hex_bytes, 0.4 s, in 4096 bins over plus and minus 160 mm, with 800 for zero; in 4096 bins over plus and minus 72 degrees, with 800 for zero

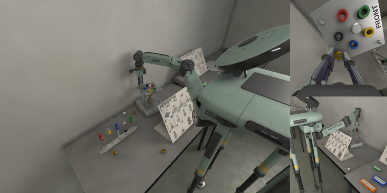R -64 625 986, 1 100 0, 8 0 -100, 24. Base. Camera 862, -3 61 79, 100 4 0

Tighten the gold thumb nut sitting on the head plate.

7FB8038017FD7FA4E1AD1800800800
